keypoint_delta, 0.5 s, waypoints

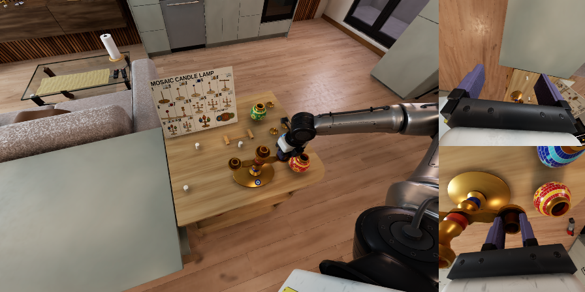R 270 591 341, 0 100 0, 95 0 31, 29. L -405 306 -81, 0 100 0, -35 0 94, 94. Base. Camera 751, 0 84 54, 100 0 0

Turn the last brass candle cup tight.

R500501500533499530467499470 L500500500 B500500500
